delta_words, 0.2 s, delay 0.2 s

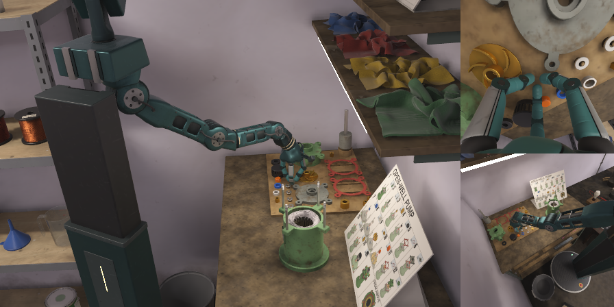R 163 1010 1631, 0 100 0, -95 0 -31, 12, tips 0 -14 152, 12 7 152, -13 7 152. Base. Camera 1041, -4 47 88, 100 8 0

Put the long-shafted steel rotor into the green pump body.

R right 4 down 6 near 17 tipaway 0 close 1t500500500i501501500m500501500 B500500500
